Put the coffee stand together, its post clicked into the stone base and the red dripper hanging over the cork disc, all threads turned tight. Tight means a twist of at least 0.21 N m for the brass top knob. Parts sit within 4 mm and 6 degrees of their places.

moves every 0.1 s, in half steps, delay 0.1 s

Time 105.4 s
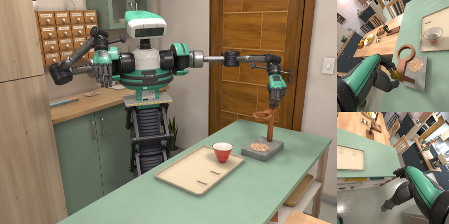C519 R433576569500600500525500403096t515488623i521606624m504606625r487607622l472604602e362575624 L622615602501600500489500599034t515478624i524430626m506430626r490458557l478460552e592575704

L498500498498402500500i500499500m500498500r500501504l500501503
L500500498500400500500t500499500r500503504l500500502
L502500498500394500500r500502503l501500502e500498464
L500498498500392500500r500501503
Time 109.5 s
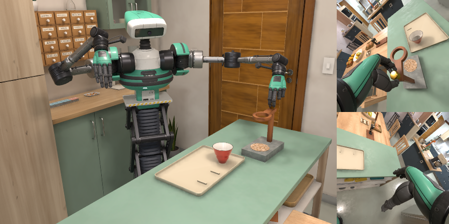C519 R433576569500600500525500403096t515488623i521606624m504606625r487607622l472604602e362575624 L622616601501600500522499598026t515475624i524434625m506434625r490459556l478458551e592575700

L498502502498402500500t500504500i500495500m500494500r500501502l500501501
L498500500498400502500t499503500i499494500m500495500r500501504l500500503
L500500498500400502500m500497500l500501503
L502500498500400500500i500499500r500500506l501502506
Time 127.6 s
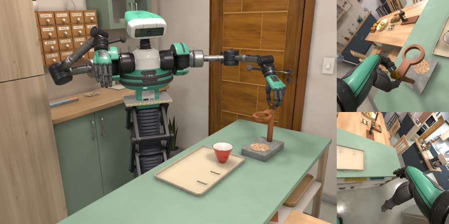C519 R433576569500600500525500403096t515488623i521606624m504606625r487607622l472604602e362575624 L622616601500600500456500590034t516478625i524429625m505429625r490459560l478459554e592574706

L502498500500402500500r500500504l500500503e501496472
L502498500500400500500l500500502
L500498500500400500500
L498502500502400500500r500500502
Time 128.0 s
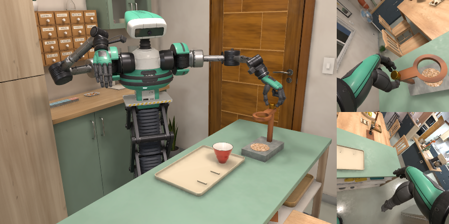C519 R433576569500600500525500403096t515488623i521606624m504606625r487607622l472604602e362574624 L622616601500600498408500539035t515478625i524429625m506428625r490459564l478460558e591574698

L500500500502400500500l500500501e485496412
L500500500502400500500
L500498502502412498500l500501501
L496500501504448501500r500501500
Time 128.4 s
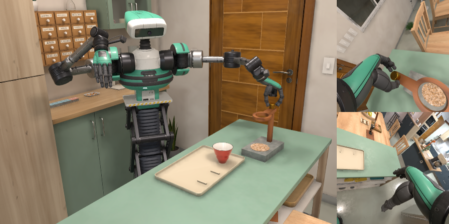C519 R433576569500600500525500403096t515488623i521606624m504606625r487607622l472604602e362575624 L622616601501600498404500471035t515478625i524429625m506428625r490459566l478460559e587574680

L498500502504480501500
Ll501500500
hold
hold
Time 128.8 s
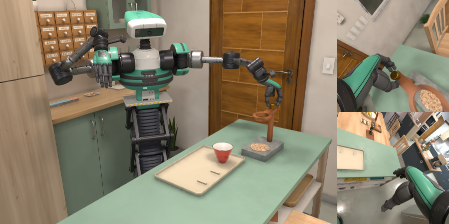C519 R433576569500600500525500403096t515488623i521606624m504606625r487607622l472604602e362575624 L622616602501600499407500462035t515478625i524429625m506428625r490460566l479461559e586574677

hold
hold
L500500500
hold
hold
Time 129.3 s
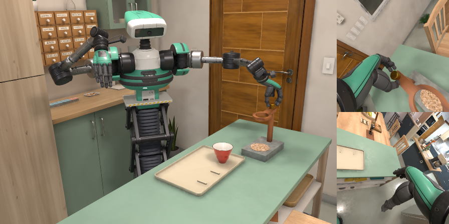C519 R433576569500600500525500403096t515488623i521606624m504606625r487607622l472604602e362575624 L622616602501600500407500462035t515478625i524429625m506428625r490460566l479461559e586574677

L500500500500504500500t500496500i500503500m500504500
L500500500500506500500t500494500i500504500m500505500
L500500500500510500500i500504500m500505500
L500500500500518500500t499500500i500504500m500505500
L502500500500552500500i500504500m500504500
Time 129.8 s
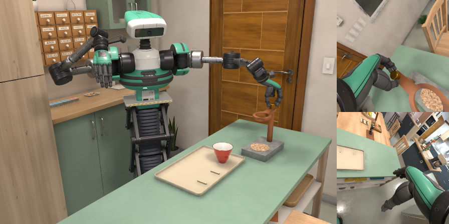C519 R433576569500600500525500403096t515488623i521606624m504606625r487607622l472604602e362575624 L622616601501600500405500468026t516474625i524433625m506433625r490460566l479461559e587574679

L502500502500590500500t500494499i499501500m500502499
L502500502500610500500t501487497i499502499m500502498r500499498l500500498
L500498502500616502500t501481495i499505498m500504498r500500497
L500498500498616502500t501480494i499508498m500506498r500500497l501500497
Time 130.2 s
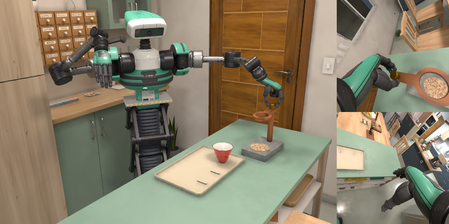C519 R433576569500600500525500403096t515488623i521606624m504606625r487607622l472604602e362575624 L622616601500600501405500532024t516473624i523434625m506435625r490460565l479461558e591575697

L500498500498614500500t500481494i499509497m499507497r500500497
L502498500498606500500t500481494i499510497m499509497r500500497l501499498
L502498498498600502500r500500497l500500498
L502498498498596502500r500500497l500500498e501496492
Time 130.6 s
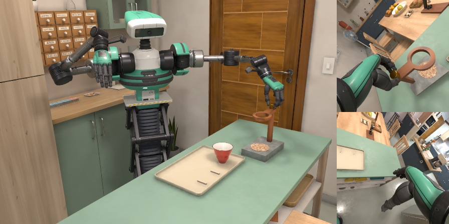C519 R433576569500600500525500403096t515488623i521606624m504606625r487607622l472604602e362575624 L622617601501600501457500590022t516472624i524435625m506435624r490460561l479460555e592575705

L500496498498596502500
L500496498498596500500t499481494m500508497r500499497l500499498
L500496498498598500500
L500496498500596502500
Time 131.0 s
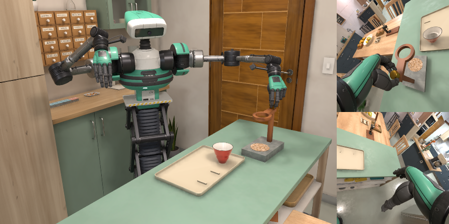C519 R433576569500600500525500403096t515488623i521606624m504606625r487607622l472604602e362575624 L622617601501600500525500597022t516472624i524435625m506435625r491460558l479460553e591575695

L498496500500564502500r499499499l500499498
hold
L498496500500506500500
L500496500t498483495i498508498m500507498r500499499
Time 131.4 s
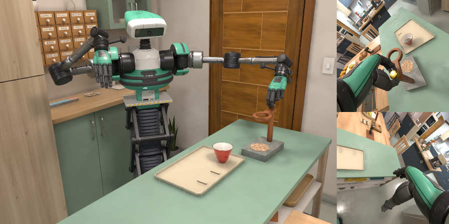C519 R433576569500600500525500403096t515488623i521606624m504606625r487607622l472604602e362575624 L622617601501600500558500581022t516472624i524435625m506435625r490459557l478459551e589575685

Lt498487497i499506499m500505499l500499500
Lr500498499
Lt499489497i499506498m500505498r500499500
L500498500500496500500t499495499i499502499m500502499
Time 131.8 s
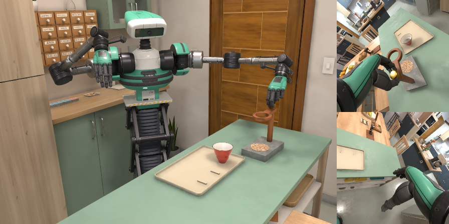C519 R433576569500600500525500403096t515488623i521606624m504606625r487607622l472604602e362575624 L622616601501600500559500581023t516472625i524435625m506435625r490457556l478458551e589575685

L498498500500488500500t500500499i500499500m500499500r500501500l500501500
L500498500500458500500t500501500i500498500m500498500
L502498500500424500500t500501500i500498500m500498500
L500498502500404500500t500501500i500497500m500497500
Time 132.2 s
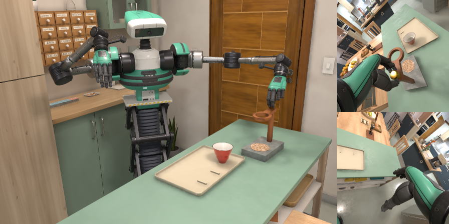C519 R433576569500600500525500403096t515488623i521606624m504606625r487607622l472604602e362575624 L622616601501600500540499592026t515475624i524433625m506434625r490458556l478459551e591575695

L497500504498400502500t501503500i500496500m500496500
L498502502498404500500i500498500r500500501l501500501
L498500500498406500500t500502500i500499500m500497500r500500503l501501503
L498500498500404500500i500499500r500501503e502494502
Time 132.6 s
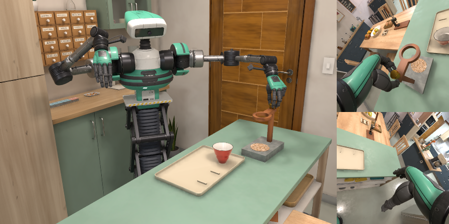C519 R433576569500600500525500403096t515488623i521606624m504606625r487607622l472604602e362575624 L622616601501600500471500596033t516477625i524430625m506430625r490458557l478459551e592574706

L502500500500400502500r500502507l501502506
L502498498500400500500r500501505
L500500500500400500500r500500504l500500503
L500500500502400500500t499500500r500500502l500500502e493496424
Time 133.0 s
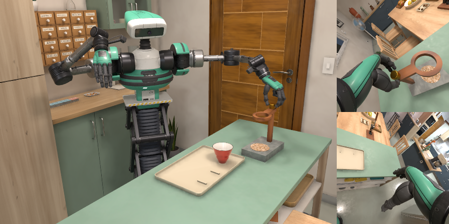C519 R433576569500600500525500403096t515488623i521606624m504606625r487607622l472604602e362574624 L622616601500600499415501553034t516478625i524429625m506428625r490460563l479461557e592574699

L500500500502398500500r500500502l500500502
L500498500502398500500r500500502
L500500502504402501500
L498500502504432501500
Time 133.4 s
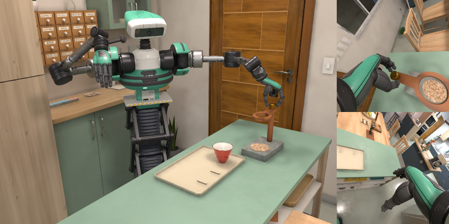C519 R433576569500600500525500403096t515488623i521606624m504606625r487607622l472604602e362574624 L622616601500600498401500483034t515478625i524429625m506428625r490460566l479461559e588574681

hold
hold
L499500504
hold
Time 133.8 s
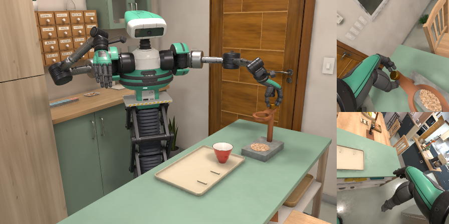C519 R433576569500600500525500403096t515488623i521606624m504606625r487607622l472604602e362574624 L622616601500600499407500463034t515478625i524429625m506428625r490460566l479461560e586574677

hold
L500500500500502500500t500495500i500504500m501504500
L500500500500504500500m501505500
L500500502500508500500t500495500i500504500m500505500
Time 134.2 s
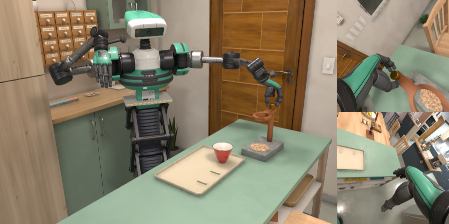C519 R433576569500600500525500403096t515488623i521606624m504606625r487607622l472604602e362575624 L622616601500600499407500464030t515476625i524431625m506430625r490460566l479461560e587574678

L500500502500518500500t500500499i500504500m500505500
L502500500500554500500t500501500i500504500m500504500e518494552
L502500500500592500500t500496499i499500500m500501499
L500500502500610500500t501487497i499503499m500503498r500500498l500500498
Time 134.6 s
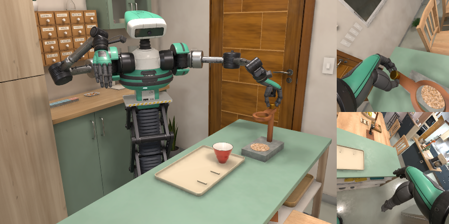C519 R433576569500600500525500403096t515488623i521606624m504606625r487607622l472604602e362575624 L622616601500600500400500491026t515476624i524435625m506435626r490460566l479461560e590574688

L500498502500614500500t501479494i499506498m500505497r500500497
L500498500500616500500t501479494i499508498m500507498l501500497
L500498498498614500500i499509497m499508497r500500497
L500498498498608502500r500500497l501499497
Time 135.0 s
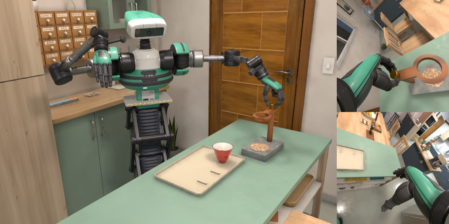C519 R433576569500600500525500403096t515488623i521606624m504606625r487607622l472604602e362575624 L622617601501600501426500568022t516472624i523434625m506435625r490460563l479461557e592574704

L500498500498600502500t500482494
L500498498498596502500r500500497l500500498
L500496498498596502500l500500498
L500496498498596502500t499482495r500499497l500500498e497498447
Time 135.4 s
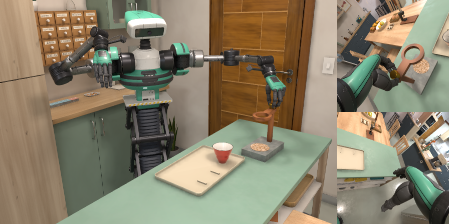C519 R433576569500600500525500403096t515488623i521606624m504606625r487607622l472604602e362575624 L622617601501600501490499600022t516472624i523434625m505435625r490460560l479460554e592575702

L500496498498600500500
L498496498498596500500l500499498
L498496500498562500500r499499498
L498496500500524500500
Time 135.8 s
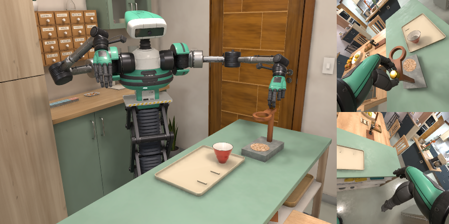C519 R433576569500600500525500403096t515488623i521606624m504606625r487607622l472604602e362575624 L622617601501600499555500584022t516472624i523434625m505435624r490459557l479460552e589575686

hold
Lt499484495i499508498m501507498r500499499l500499500
Lt499487496i499506498m500505498
L498496500500496500500t500496499i500502499m500502499
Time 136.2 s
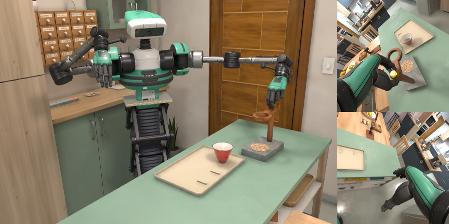C519 R433576569500600500525500403096t515488623i521606624m504606625r487607622l472604602e362574624 L622617601501600500559500581022t515472624i524434625m506435625r490458556l478459551e589575685

L498496500500486500500t500501500i500499500m499500500r500501500l500501500
L500498500500454500500t500501500m500499500
L500498502500422500500t501501500i500498500m500498500
L499500504498404502500t501501500i500497500m500497500
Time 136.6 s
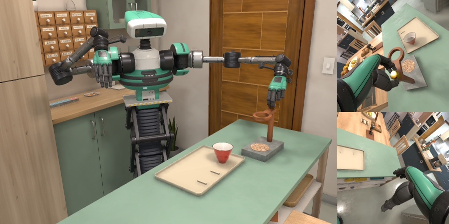C519 R433576569500600500525500403096t515488623i521606624m504606625r487607622l472604602e362574624 L622616601501600500539499592026t515475624i524433625m505434625r490458556l478459551e591575696

L500500502498400502500t501503500i500496500m500496500
L498500500500402500500r500500501l501500501
L498500498500406500500t500503500i500499500m500497500r500501504l501502502
L500500498500404500500r500501503l501501505
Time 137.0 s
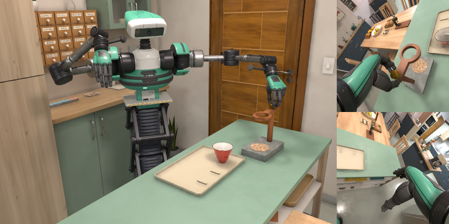C519 R433576569500600500525500403096t515488623i521606624m504606625r487607622l472604602e362574624 L622616601500600500469500595032t516477624i524429625m505430625r490459557l478459551e592574706

L502500500500402500500t499501500i500500501r500501506
L500500500500400498500m501499501l500500503e501492460
L500500500500400498500l500500502
L502496500500398498500m501500500r500500502l500500502
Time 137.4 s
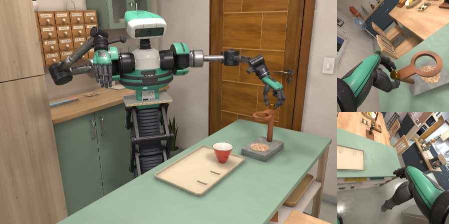C519 R433576569500600500525500403096t515488623i521606624m504606625r487607622l472604602e362575624 L622616601500600499414501552035t515478624i524429626m506428625r490460563l478461556e592573699

L500500500502398500500r500500502
L500500500502400500500r500500502l500500502
L500500502502404500500r500500502
L498500502504436501500
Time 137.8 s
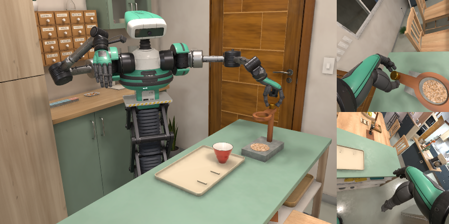C519 R433576569500600500525500403096t515488623i521606624m504606625r487607622l472604602e362575624 L622616601501600498402500482034t515478624i524429626m507429625r490460565l478461559e588573681

L498500502504474501500l501500501
hold
hold
hold
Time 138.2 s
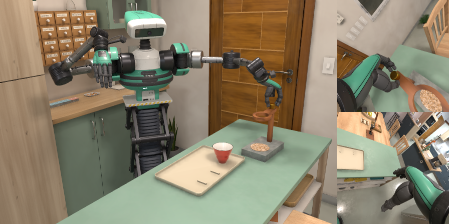C519 R433576569500600500525500403096t515488623i521606624m504606625r487607622l472604602e362575624 L622616601501600499407500463034t515478624i524429626m507429625r490460566l479461560e586574677

hold
L498502500500502500500t500495500i500506500m500505500
L500502500500506500500
L500500500500510500500t500495500i500507500m500505500
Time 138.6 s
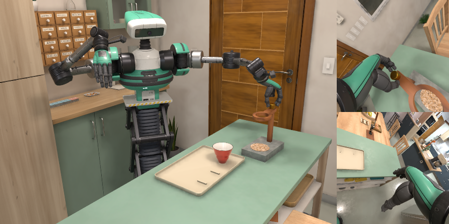C519 R433576569500600500525500403096t515488623i521606624m504606625r487607622l472604602e362575624 L622617601501600499407500464030t515476624i524432626m507431625r490460566l479461560e587574678

L500498502500518500500t500499500i500502500
L502498502500552500500t500493498i499504498m500502499r500500499l500500499
L502500500500590500500t501485496i499508497m499505498r500500497l500500497e524498583
L500500500500610500500t501480494i499510497m499508497
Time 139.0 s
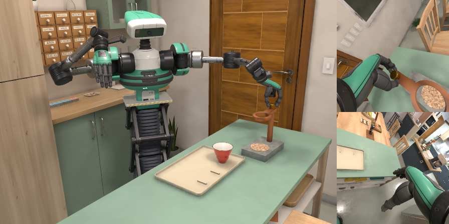C519 R433576569500600500525500403096t515488623i521606624m504606625r487607622l472604602e362575624 L622616601501600500400501491024t516474624i523435625m507435625r490460566l479461559e590574688

L500498502500616500500r500500497l501500497
L502498502500616500500t500481494i499510497m500508497r500500497l501499498
L502498502498614502500r500500497l501499498
L502498500498608502500r500500497l500500498
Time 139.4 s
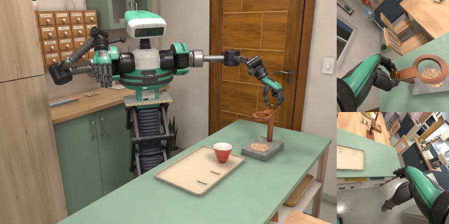C519 R433576569500600500525500403096t515488623i521606624m504606625r487607622l472604602e362574624 L622617601501600501426500568022t516472624i524436625m506435624r490460562l479460556e592574704

L502498500498600500500i498510497r500500497l500500498
L502498500498596500500
L502498500498596500500r500499498l500499498
L502498500498596502500e499498445
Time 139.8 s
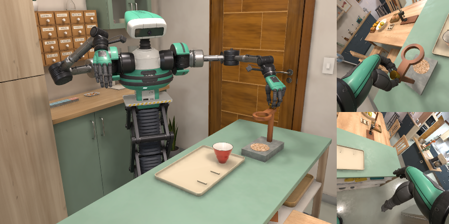C519 R433576569500600500525500403096t515488623i521606624m504606625r487607622l472604602e362574624 L622617601501600500490500600022t516472624i524436625m506435624r490460559l479460553e592575703

L502498500500600502500
L502496500500596500500r499499499l500499499
L500496500498562500500
L500496500498524500500
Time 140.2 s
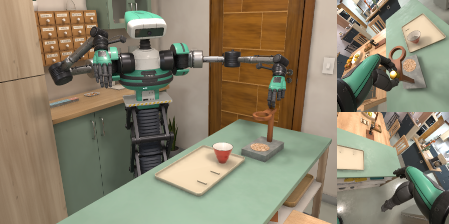C519 R433576569500600500525500403096t515488623i521606624m504606625r487607622l472604602e362575624 L622617601501600500555500584022t516472624i524436625m506435624r490459557l478459552e589575687

L500496500500506500500t498482494r500499499
hold
hold
L500498500500496500500t499486496i499508498m500506498r500499499
